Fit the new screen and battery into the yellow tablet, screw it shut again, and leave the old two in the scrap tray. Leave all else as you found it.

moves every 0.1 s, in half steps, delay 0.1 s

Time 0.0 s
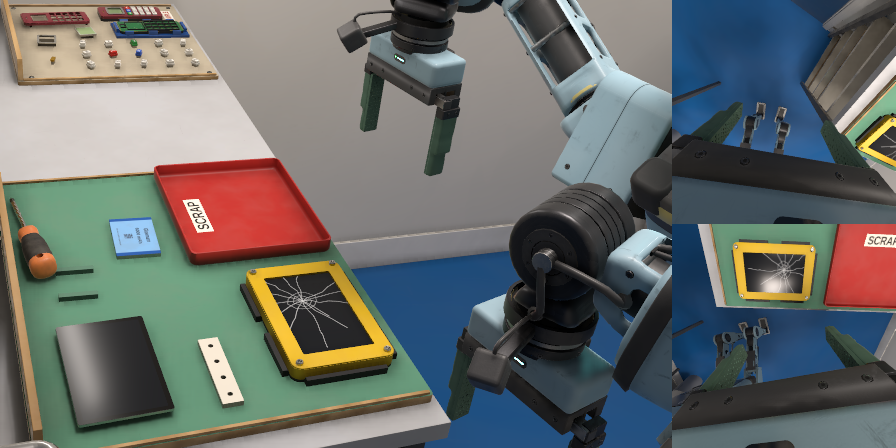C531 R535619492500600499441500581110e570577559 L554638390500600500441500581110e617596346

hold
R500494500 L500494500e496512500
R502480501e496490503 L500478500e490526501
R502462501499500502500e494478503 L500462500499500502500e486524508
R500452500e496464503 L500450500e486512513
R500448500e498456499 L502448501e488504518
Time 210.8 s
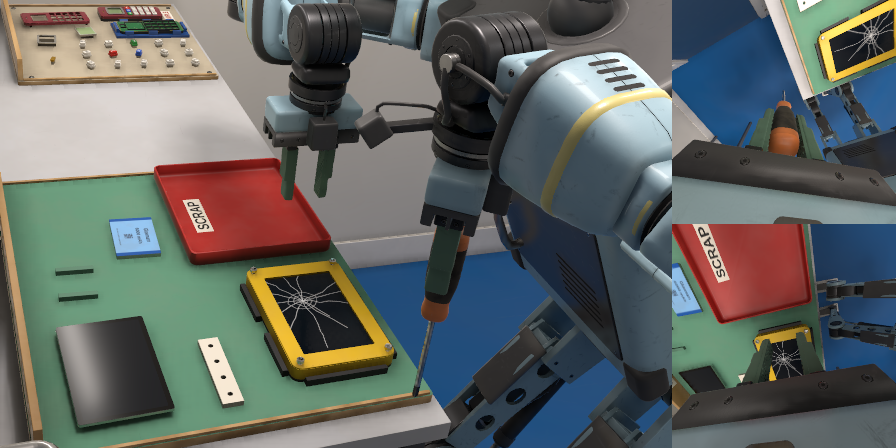C531 R510647504500600500594500535034e487604577 L540618425499600500530500595029e588580366

R558536431e494520410 L501500498
R557534433
R550532441
R539524453
R525514470
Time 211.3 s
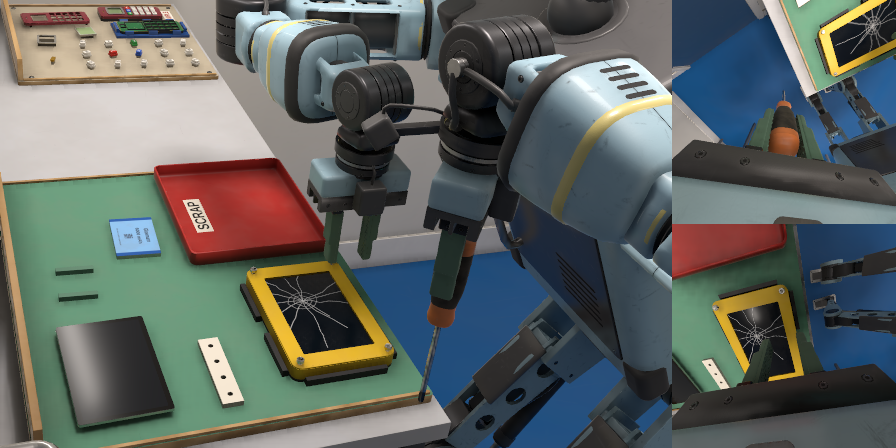C531 R524656487500600501594500535034e485609552 L541618424500600500533500594029e589580365

R511506488
hold
hold
hold
R501516498498500499500
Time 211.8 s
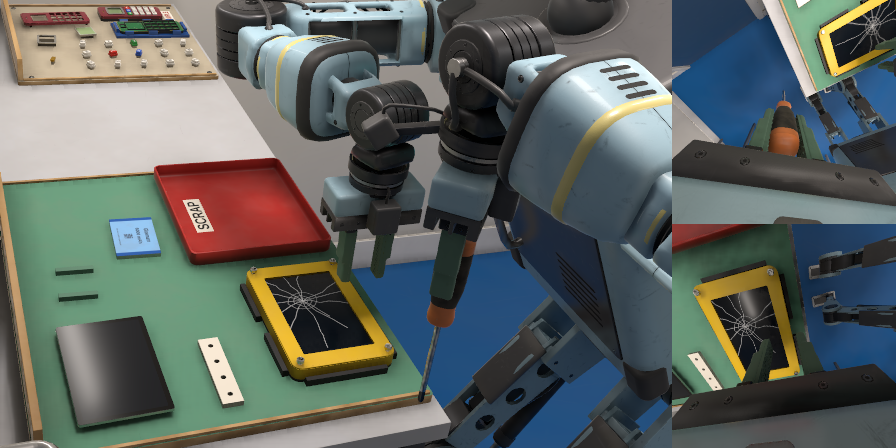C531 R528659482500600500594500535034e486611546 L541618424499600500533500594029e589580365

R502534496
R501542498
R504538497
R503530499
R500520500
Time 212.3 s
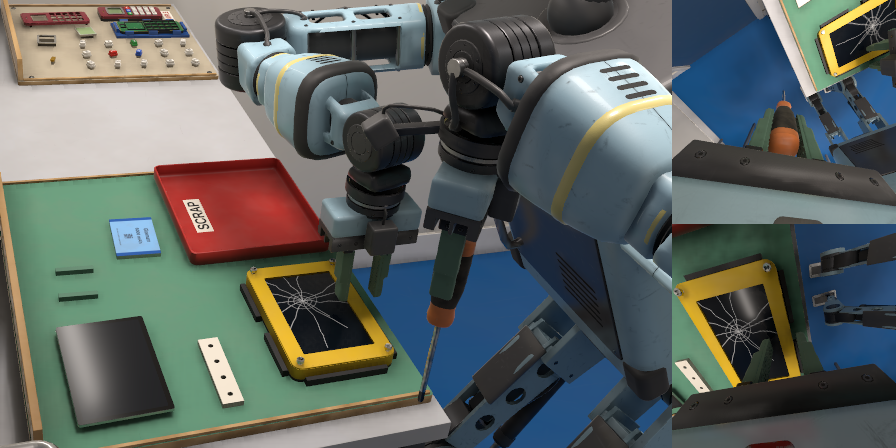C531 R528665481501600500594499535034e487615547 L541618424499600500533500594029e589580365

R500514500
R500510500
hold
hold
R500502500499500497466
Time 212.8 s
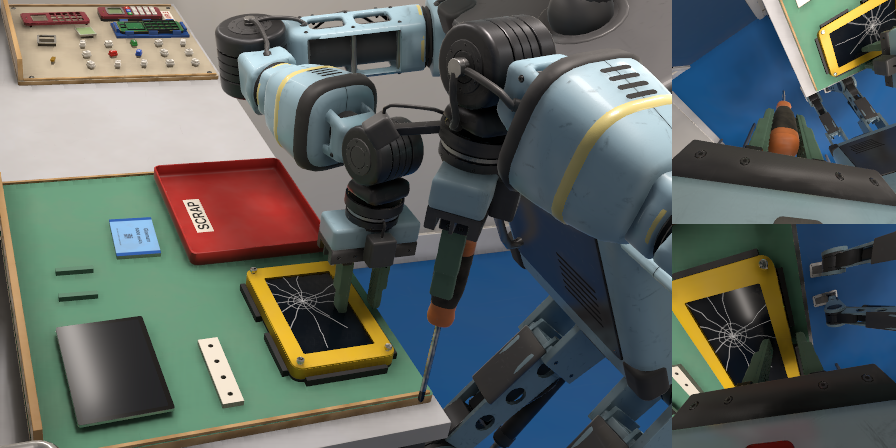C531 R528670481500600500594500535034e487617547 L541618424499600500533500594029e589580365

hold
hold
hold
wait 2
R500500500
R500492500
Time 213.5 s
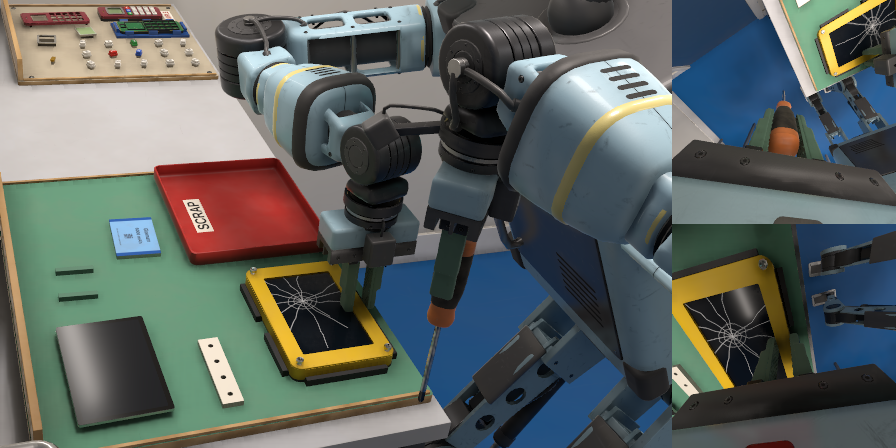C531 R528670481502600499594499535018e487618547 L541618424499600500533500594029e589580365

R500486500
R500484500
R500482500
R498476499
R498472499
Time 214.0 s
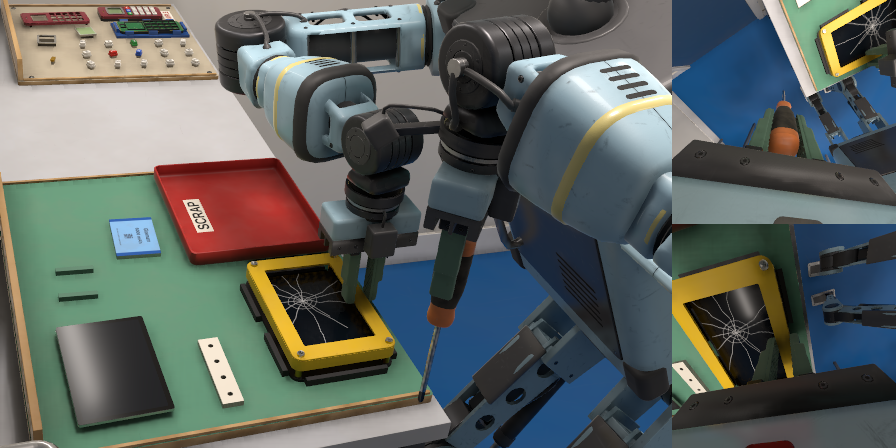C531 R529667481502600499594499535018e487616547 L541618424499600500533500594029e589580365

R500468500
R500474500
hold
R500498500
hold
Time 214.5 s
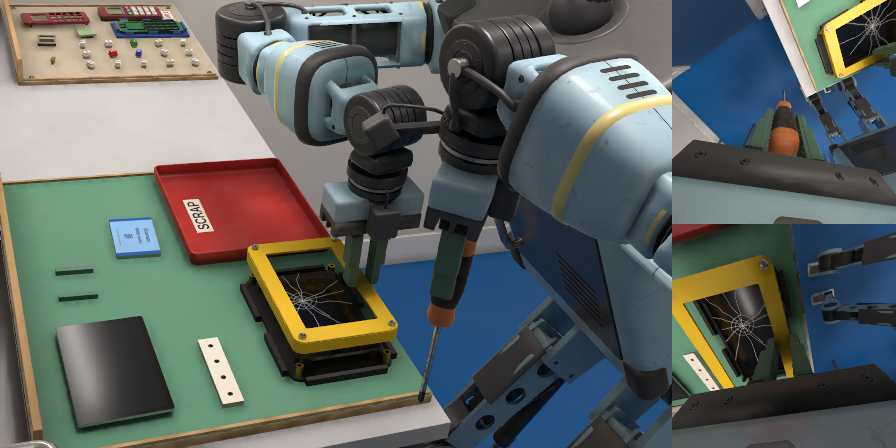C531 R528660481502600499594499535018e486612547 L541618424499600500533500594029e589580365

hold
R489500519501492503500
R474500543499484502500
R458500568500476500500
R449500589501470498500e497490614
R444500599501466498500e507488629
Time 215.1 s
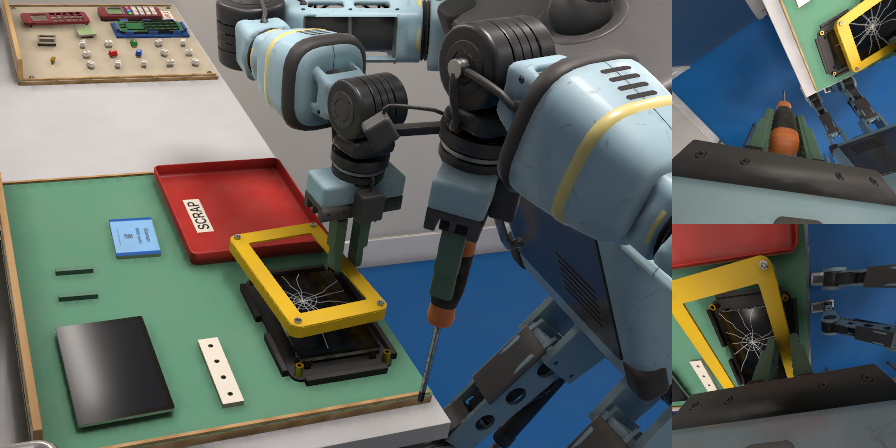C531 R522660492501600499588499548018e485612558 L541618424499600500533500594029e589580365

R439500603500462500500e519490640
R438500605500460500500e534494635
R438498605502460501500e544488633
R440500606502462501500
R439500603500462500500
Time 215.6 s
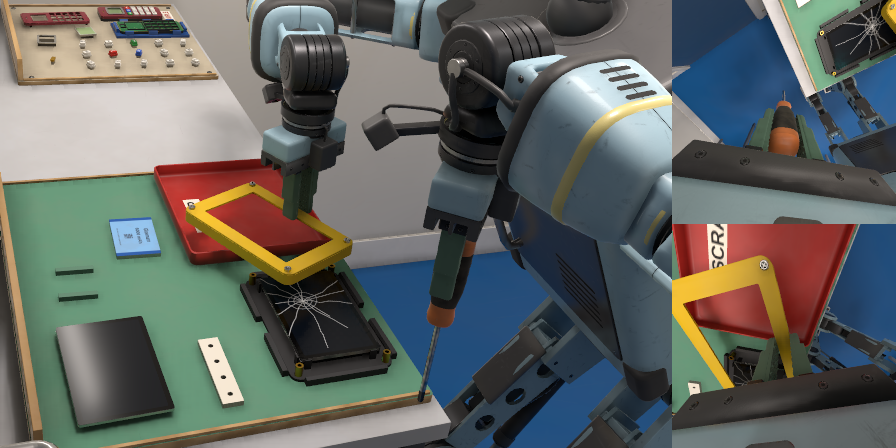C531 R506660520501600499565500576018e492609594 L541618424499600500533500594029e589580365

R438500605501460498500
R438500605501460498500
R438500605500462500500
R439500603500462500500
R439500603500460500500
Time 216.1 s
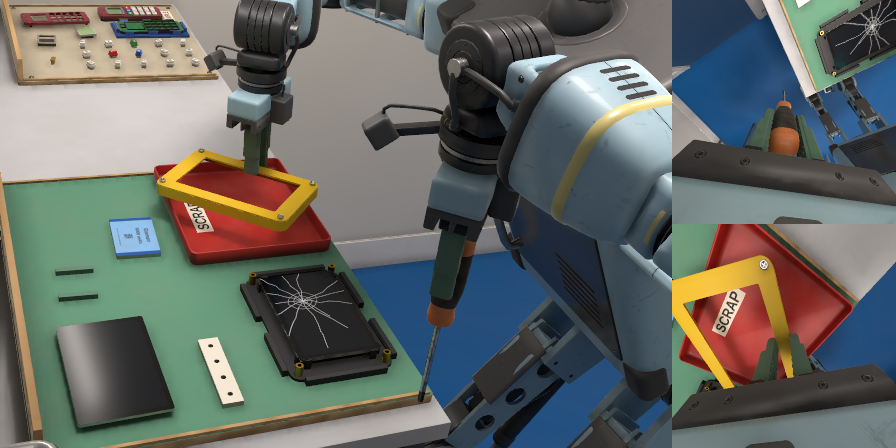C531 R490660546502600499538500592018e512607621 L541618424499600500533500594029e589580365

R439500603500460500500
R439500603500460500500
R439500603500460500500
R437498602500462500500
R437498602500462500500
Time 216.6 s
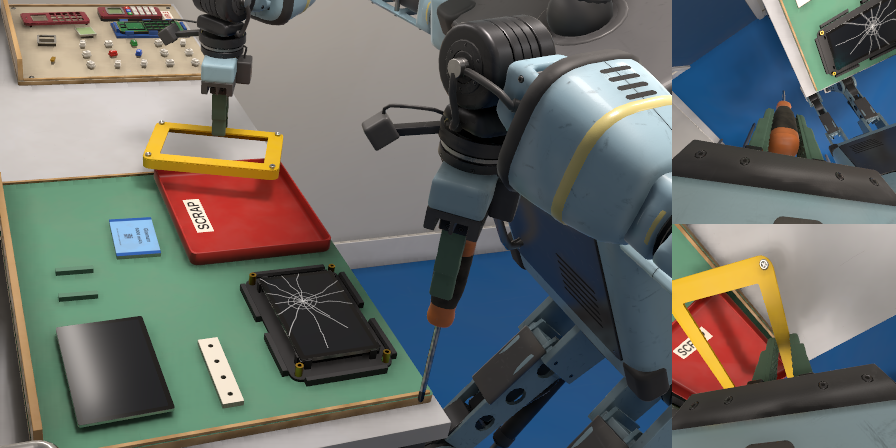C531 R472660578502600499499501600018e526605632 L541618424499600500533500594029e589580365

R438500601500460500500
R440504597500462500500
R453520577500470500500
R472532546500482500500
R488524518500492500500
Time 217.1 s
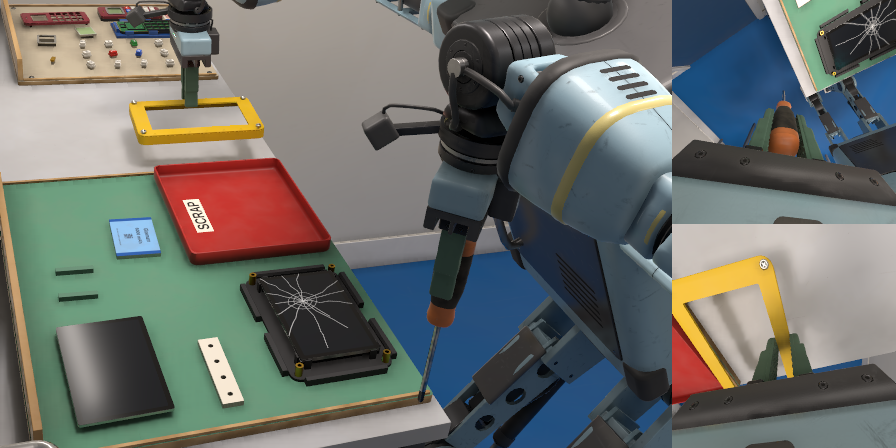C531 R458663603502600500468501595018e528605633 L541618424499600500533500594029e589580365

hold
hold
hold
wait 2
R501500498
R501502498499500502500
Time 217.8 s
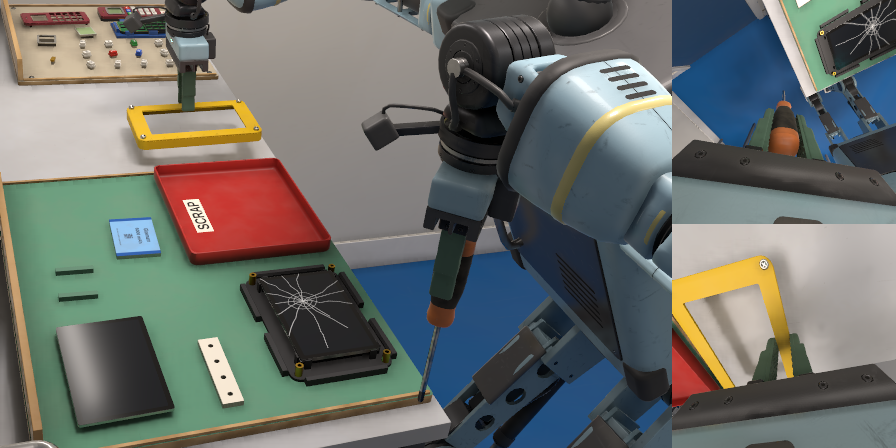C531 R457665604502600500466501594018e528605633 L541618424499600500533500594029e589580365

R500502500
hold
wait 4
R500500500500498500500
hold
hold
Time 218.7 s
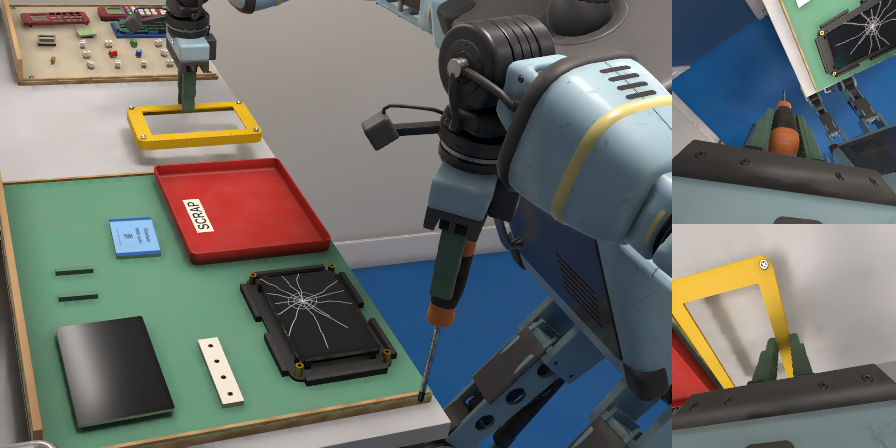C531 R457665604501600500466501594018e528605633 L541618424499600500533500594029e589580365

R504508505503516499500
R507516508503530499500
R509520509500534500500
R507520508500530500500
R506524506500518500500
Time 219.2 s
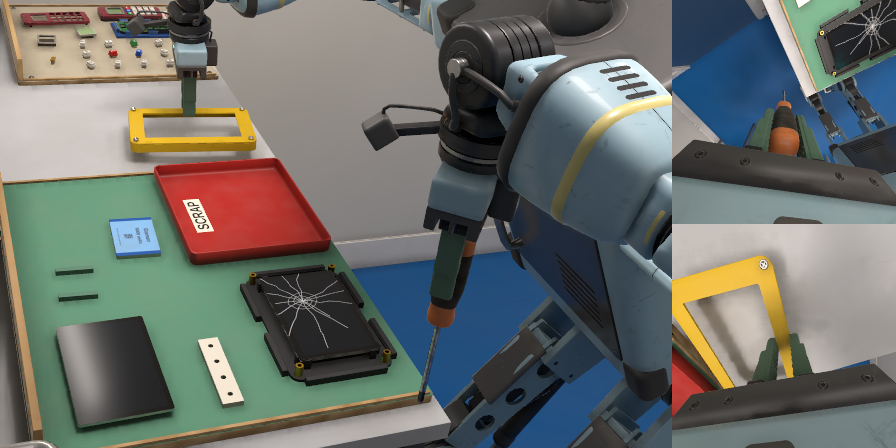C531 R458668605501600500482500598018e529605633 L541618424499600500533500594029e589580365

R502524501
R500522500
R500516500
R502510501
hold
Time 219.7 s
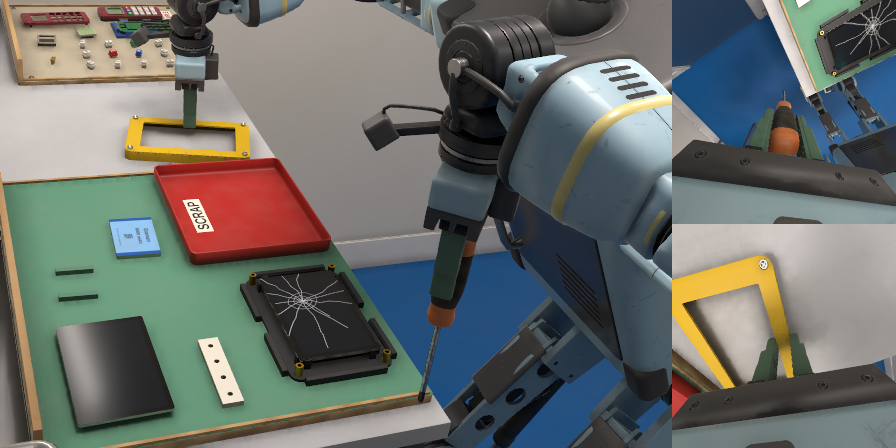C531 R458673606500600500490500600018e529606634 L541618424499600500533500594029e589580365

hold
R503504499499500497516
R502500501
hold
R500498500
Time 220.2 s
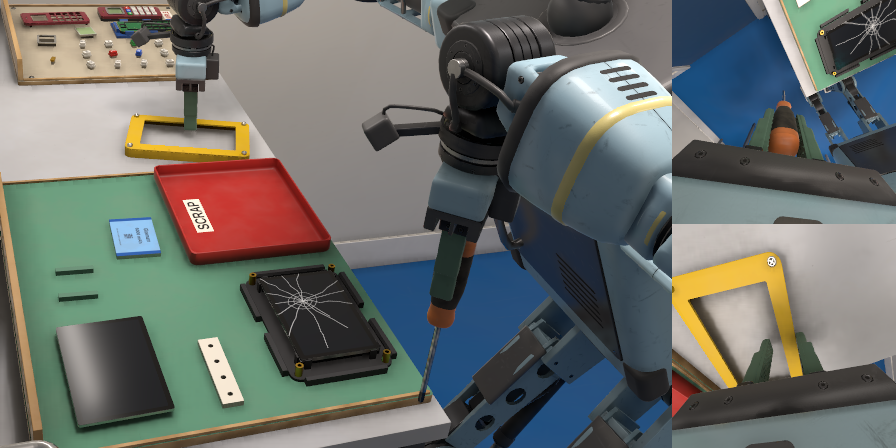C531 R459673606501600500490500600034e529606634 L541618424499600500533500594029e589580365

R501486498
R499472497
R502452492502502501500
R508442481502506501500
R523458449500516500500
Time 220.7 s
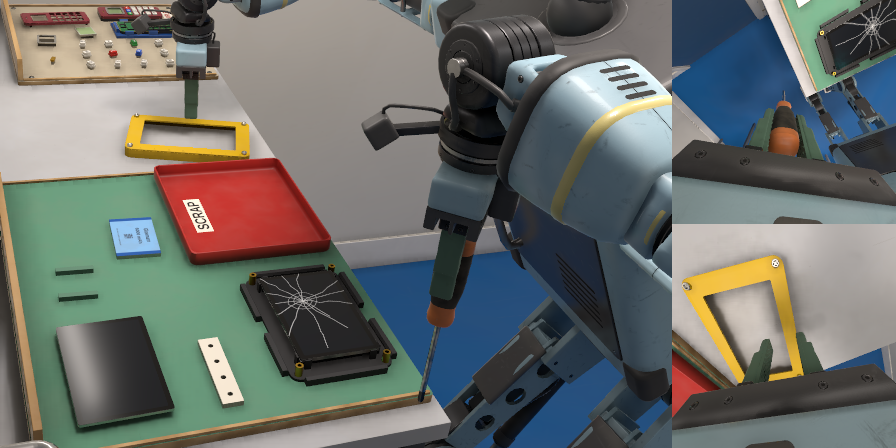C531 R459666605501600500491500600034e530605634 L541618424499600500533500594029e589580365

R539484416500524500500
R546498400502528501500
R548500396502530501500
R549500394500532500500
R548502396500532500500e461506476
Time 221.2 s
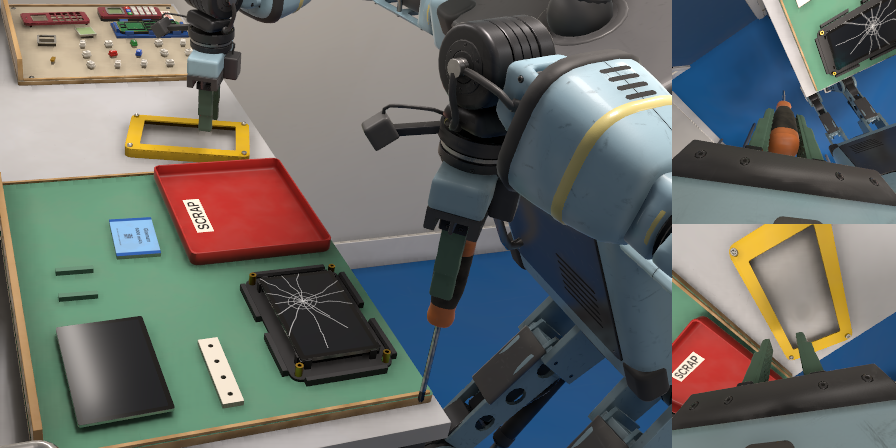C531 R470662581501600501515499599034e528605633 L541618424499600500533500594029e589580365

R546502395500530500500
R546500395500530500500
R548502396498532499500
R546500395500532500500
R546500395500532500500e436514438
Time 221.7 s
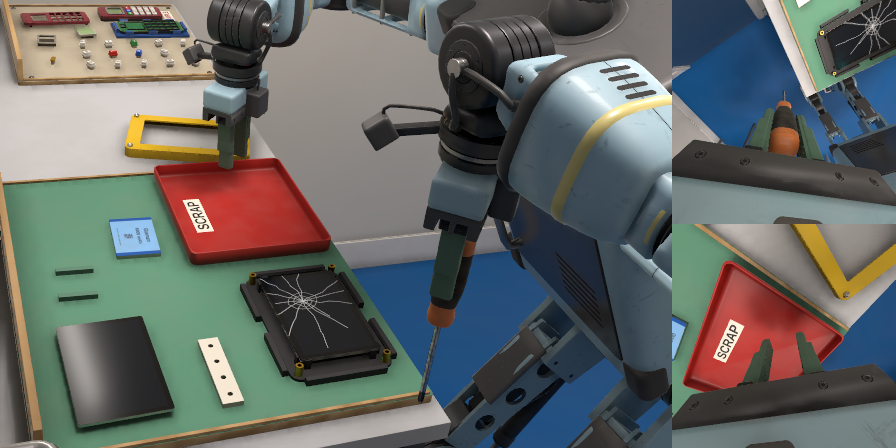C531 R483662552502600500543499590034e515609624 L541618424499600500533500594029e589580365

R546500395499530502500e436512429
R546500395499530502500e437514420
R549502394500532500500
R549502394498532499500
R547500393497532501500
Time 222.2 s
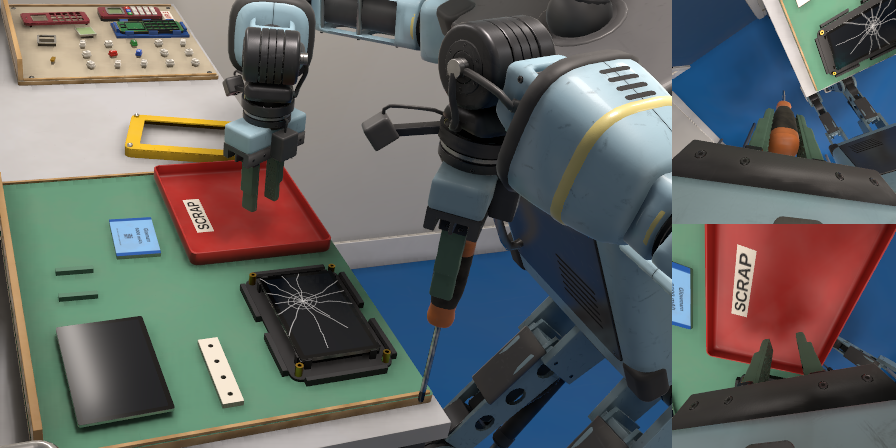C531 R495663523502600500566499575034e497613603 L541618424499600500533500594029e589580365

R546500395499530502500
R546502395500530500500e467510382
R547502393500532500500e476508382
R546500395500532500500e485506380
R545500401500528500500
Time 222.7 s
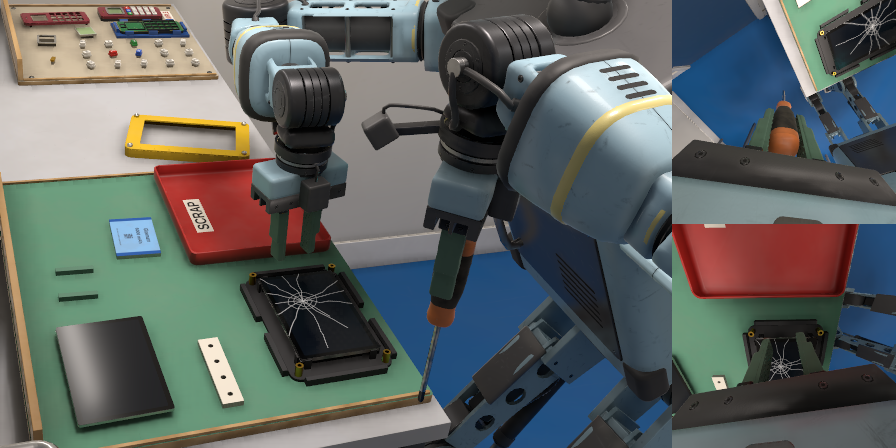C531 R508663494502600500585498553034e487617572 L541618424499600500533500594029e589580365

R541500408497526501500
R532500429497520501500
R522500451500514500500
R512500474500508500500
hold
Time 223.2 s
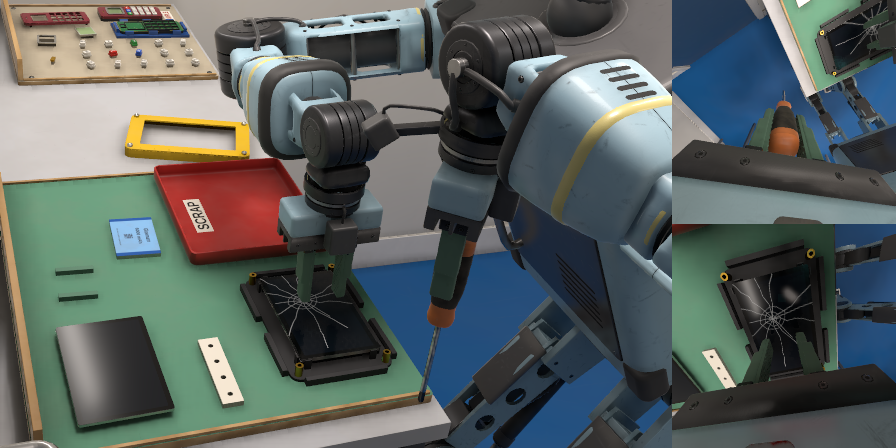C531 R516663475502600500593498536034e487618547 L541618424499600500533500594029e589580365

hold
hold
R500506500500500500540
R500512500500500500540
R500516500500500500540
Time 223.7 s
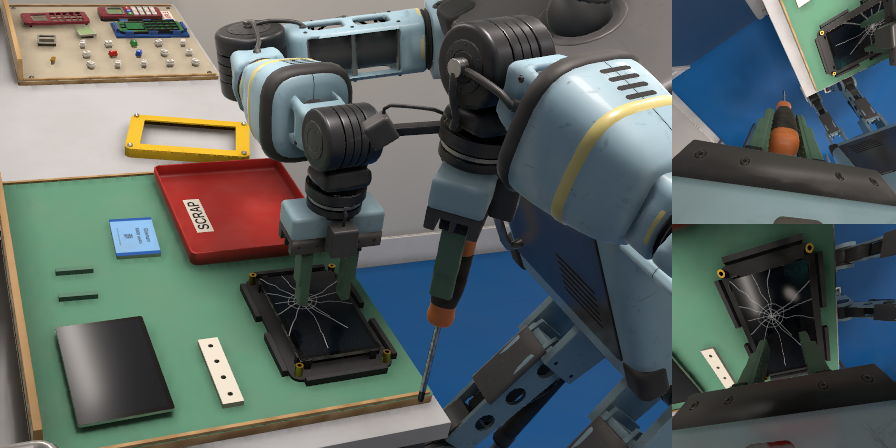C531 R517664474502600500594498535049e487619546 L541618424499600500533500594029e589580365

R500516500500500500540
R500516500500500500539
R500514500
R500516500
R500516500
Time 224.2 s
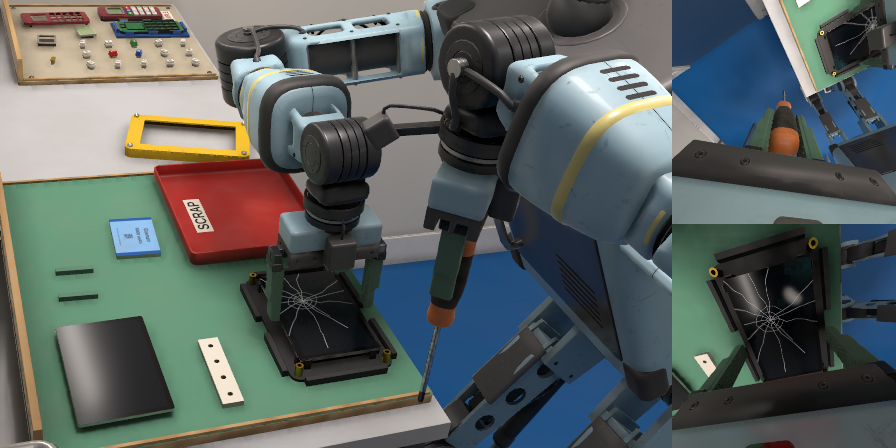C531 R517668474502600500594498535110e488621546 L541618424499600500533500594029e589580365

R500512500
R500508500
hold
R500502500
hold
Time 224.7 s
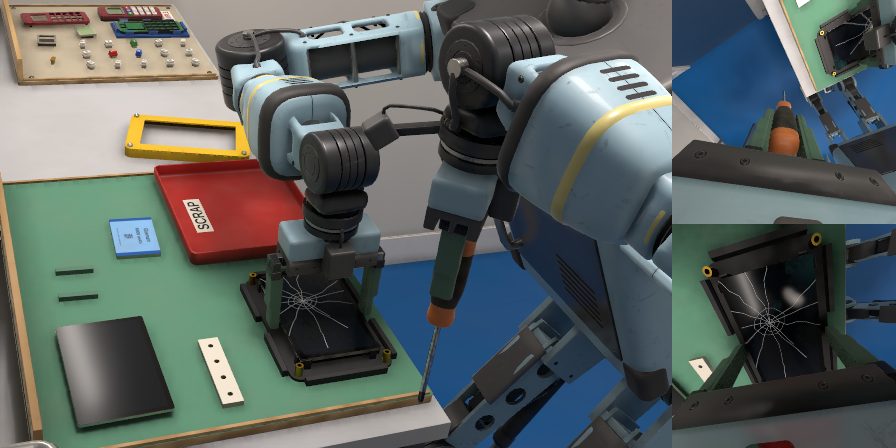C531 R517670474502600500594499535110e488622546 L541618424499600500533500594029e589580365

hold
R500500500500498500487
hold
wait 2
R500492500
R500480500
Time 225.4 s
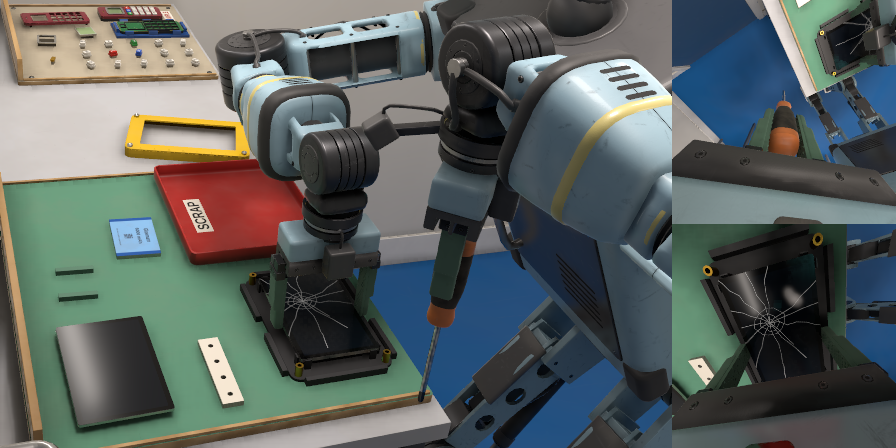C531 R517670474502600500593499536100e488622546 L541618424499600500533500594029e589580365

R495468509498492499500
R487460527500478500500
R476470553500456500500
R465488581500432500500
R458500598498418499500
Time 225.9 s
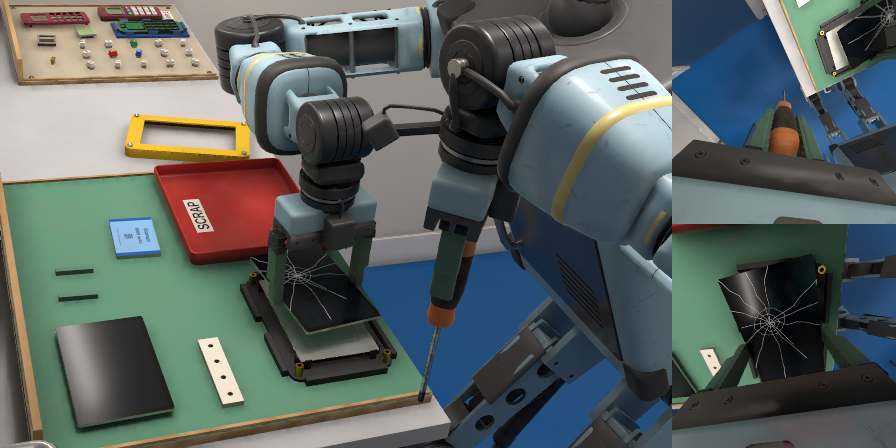C531 R514663480502600500586499552100e486618553 L541618424499600500533500594029e589580365

R456504601498414499500
R457504600501414498500
R456504597501414498500
R457502595500416500500
R461502593500418500500e535480599
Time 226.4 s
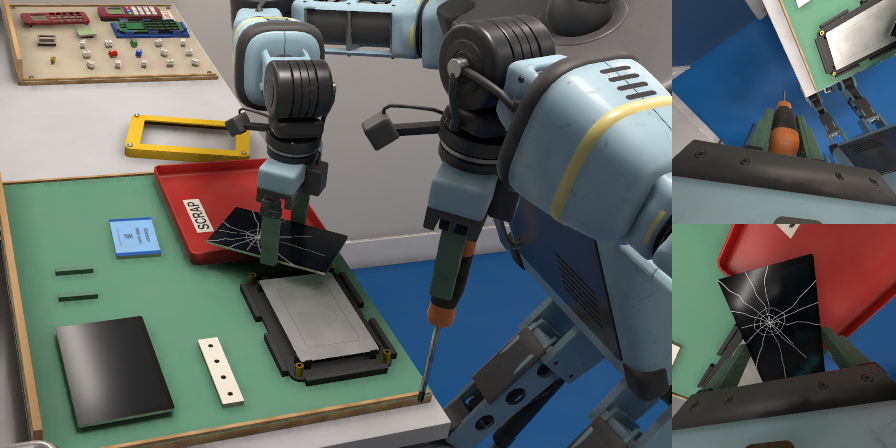C531 R502664507502600500524500597100e489616584 L541618424499600500533500594029e589580365

R465504581500428500500
R473502563501444498500
R482502541503464499500
R491500516502484501500
R498500504
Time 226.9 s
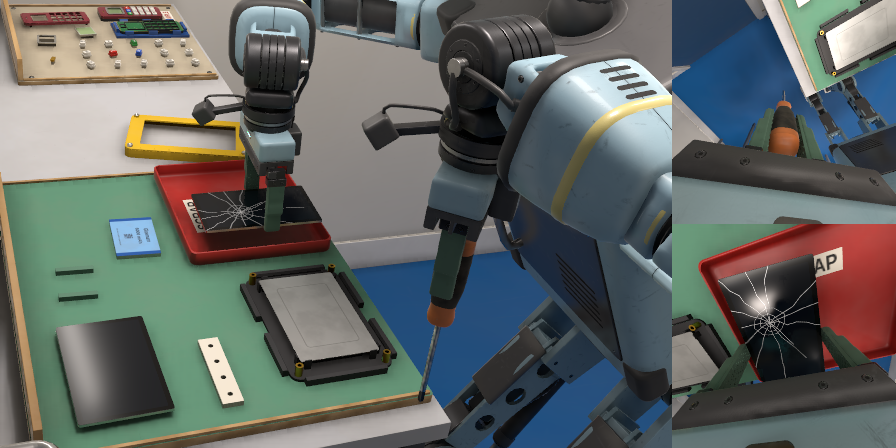C531 R494664526502600500469500595100e498612604 L541618424499600500533500594029e589580365

R500500500500500500500
hold
hold
R495510497
R489522494
R491532495
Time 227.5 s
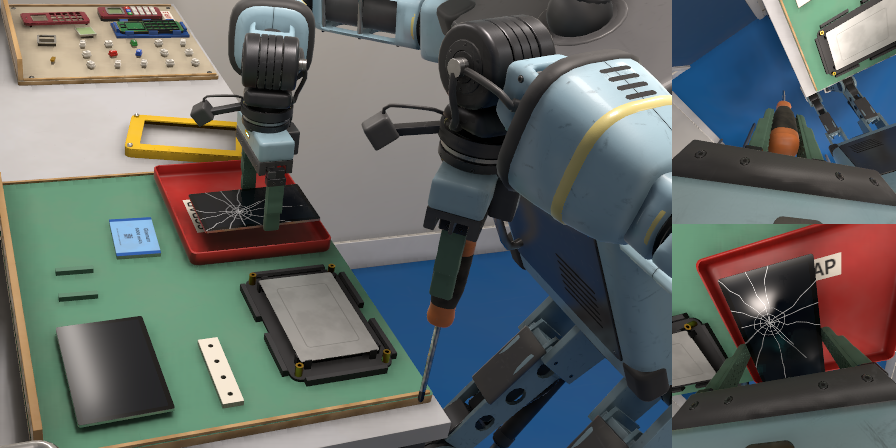C531 R493665527501600500465500594100e498613604 L541618424499600500533500594029e589580365

R496534498
R500528500
R500518500
hold
R500504500
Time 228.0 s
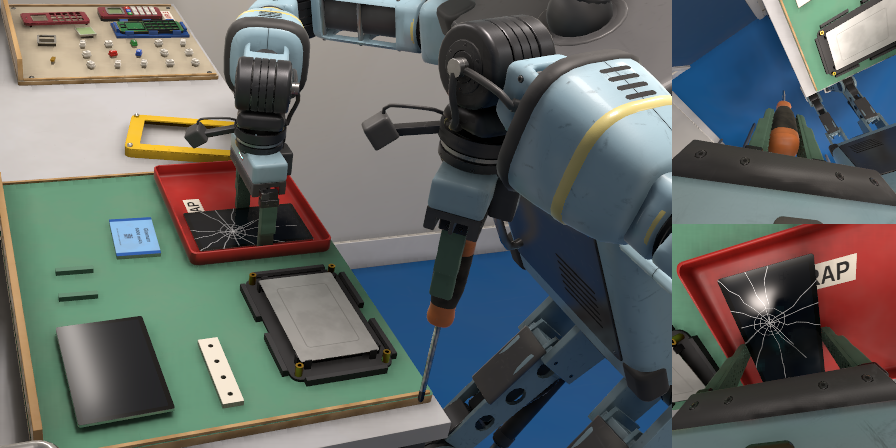C531 R492673526501600500465500594100e498616603 L541618424499600500533500594029e589580365

hold
hold
R500502500501500498510
R500500500
hold
R499498502
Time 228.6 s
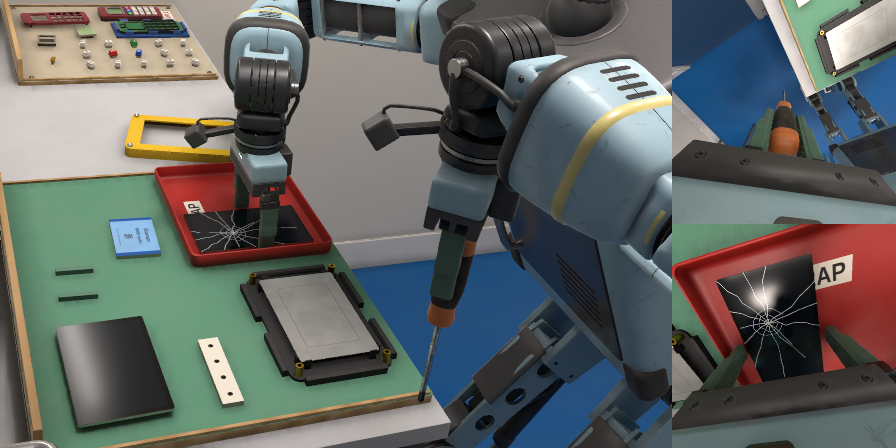C531 R492673526502600500465501594110e498616603 L541618424499600500533500594029e589580365

R499486502
R501470498
R506452489499508502500
R512446474501522503500e482476474
R525462445502546501500e469486444
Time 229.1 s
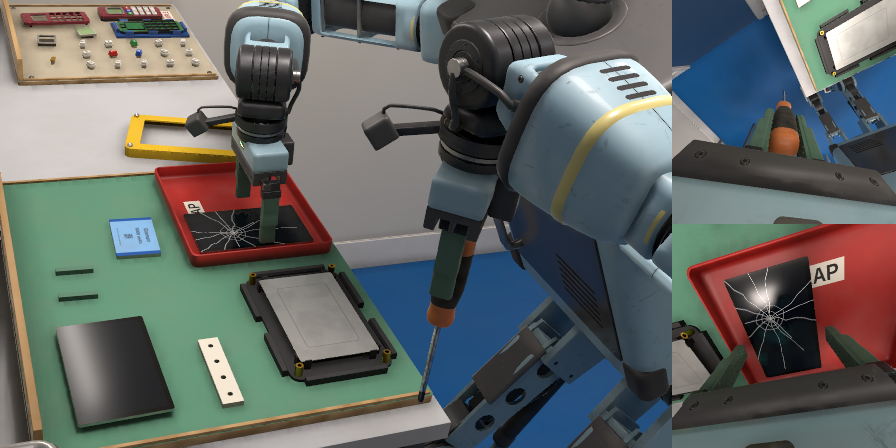C531 R492669526501600500466500594110e497614603 L541618424499600500533500594029e589580365

R537488420500568500500e462502415
R543500409500580500500
R546502407502584501500
R547502405500586500500
R547502401499588502500
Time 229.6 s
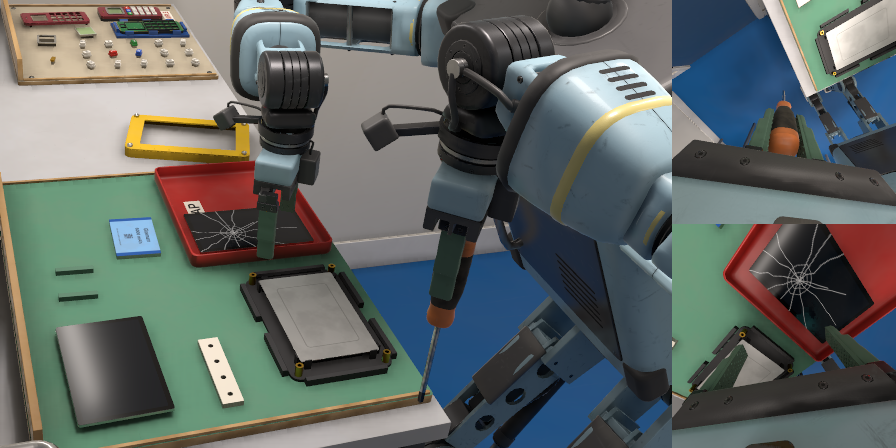C531 R502662505501600501527499596110e488614581 L541618424500600500533500594029e589580365

R547502398499590502500
R547502401500588500500e500506386
R541502417500574500500
R532500438500556500500
R519502465500534500500
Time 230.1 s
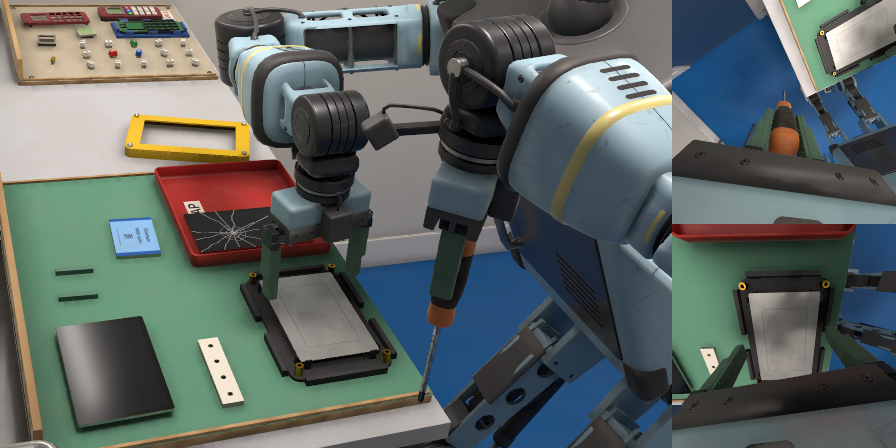C531 R514663479502600500587498549110e486617551 L541618424499600500533500594029e589580365

R506500485
R499500497497502501500
hold
R499500502500500500500
R500508500
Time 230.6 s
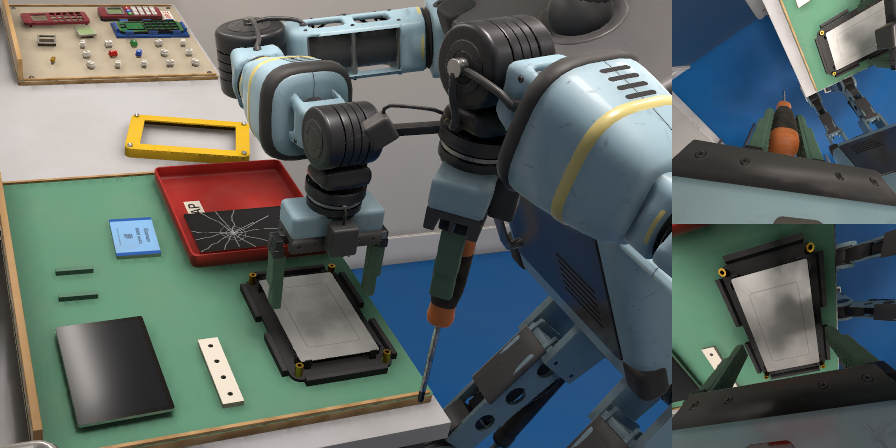C531 R517663474502600499594499535110e487618546 L541618424499600500533500594029e589580365

R500520500
R502528501
R500528500
R500526500
R502520501
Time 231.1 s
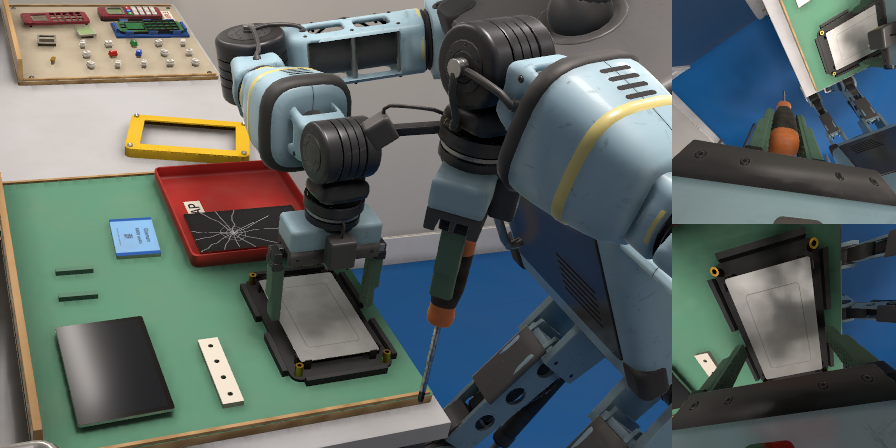C531 R517667474502600500594499535110e488620546 L541618424499600500533500594029e589580365

R500514500
R500510500
R500506500
hold
hold
